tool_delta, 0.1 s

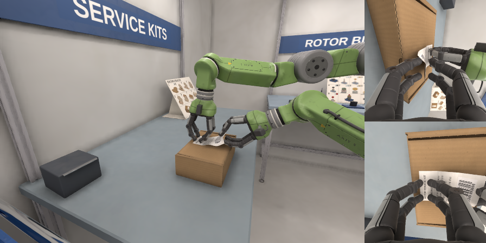R 62 254 590, -10 99 5, 90 11 -43, 7, tips 18 -11 147, 18 12 147, -18 12 147, -18 -12 147. L 152 235 550, -78 49 39, -44 -87 22, 13, tips 19 15 147, 18 -14 147, -18 -15 146, -18 15 147. Base. Camera 1207, 0 31 95, 100 2 0

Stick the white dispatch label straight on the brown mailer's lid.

R502504513499501500506t500500500i500506502m500506502r500500500 L501497495501501500496i500503498m500501500r500500500 B500500500
